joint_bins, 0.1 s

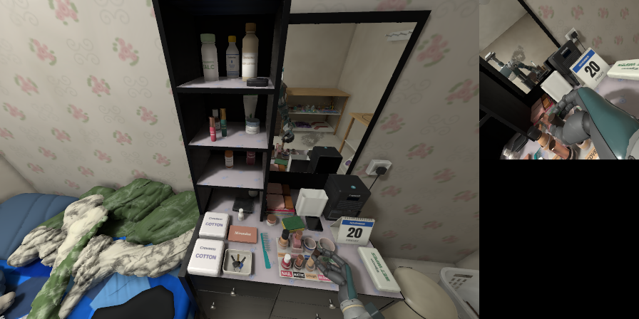R joints -45 6 29 116 -37 10 145, 331 -363 381, 91 39 -17, 39 -92 0, 16, tips 15 32 125, 23 63 125, 6 62 125, -10 43 56, -22 42 51. Torso joints 698. Base. Head -15 34. Camera 135 -27 979, 80 -21 -56, -26 -97 0

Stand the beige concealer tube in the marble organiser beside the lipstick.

127 131 127 129 128 125 129 3 128 128 128 128 128 128 128 128 128 128 128 128 128 128 128 128 128 128 128 128 128
